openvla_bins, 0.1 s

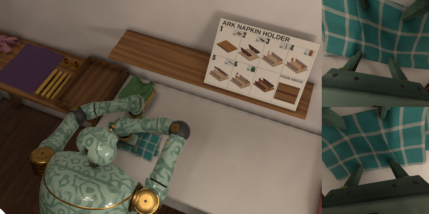R -164 203 1925, 3 56 83, 93 29 -23, 76. L -126 121 1992, -2 66 75, -93 -29 24, 76. Base. Camera 1648, 1 -62 -78

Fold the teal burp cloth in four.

128 126 126 128 128 128 177 128 126 126 128 128 128 176 128 128 128
